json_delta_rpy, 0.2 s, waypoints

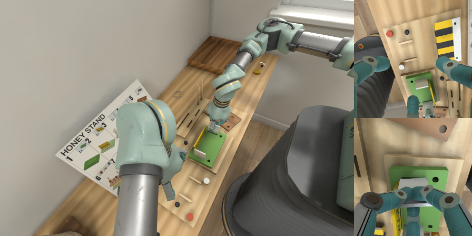R 457 -48 114, 7 3 -100, -88 47 -4, 2, tips 0 -8 145, 6 1 145, -10 6 147. L 459 274 290, 0 0 -100, 96 29 0, 70, tips 0 43 147, 37 -21 147, -37 -21 147. Base. Camera 328 350 728, 39 -46 -80, -84 -54 -10

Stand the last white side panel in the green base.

{"right": {"position": {"x": -1.0, "y": 0.0, "z": -4.2}, "grip": 0.03, "thumb": {"thumb_x": 0.0, "thumb_y": 13.2, "thumb_z": -7.3}, "index": {"index_x": -17.3, "index_y": -8.1, "index_z": -11.8}, "middle": {"middle_x": 20.6, "middle_y": -12.3, "middle_z": -14.0}}, "left": {"position": {"x": 0.1, "y": -0.2, "z": 0.0}, "thumb": {"thumb_x": 0.0, "thumb_y": 0.0, "thumb_z": 0.1}, "index": {"index_x": 0.2, "index_y": 0.3, "index_z": 0.1}, "middle": {"middle_x": -0.2, "middle_y": 0.3, "middle_z": 0.1}}}
